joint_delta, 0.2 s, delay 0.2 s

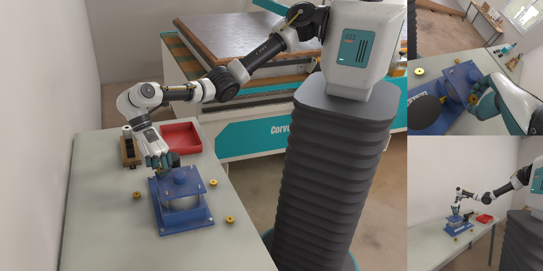R joints 42 34 59 63 -101 -80, 515 -419 143, 0 0 -100, 33 95 0, 20, tips 17 29 124, 24 64 125, 6 64 125, -10 42 56, -22 41 51. Torso joints 457. Base. Camera 1114 104 754, -72 -44 -53, -52 86 -1

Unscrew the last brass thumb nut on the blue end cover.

R308550764455721957508t499497500i500504500m500504500r500500500l500500500
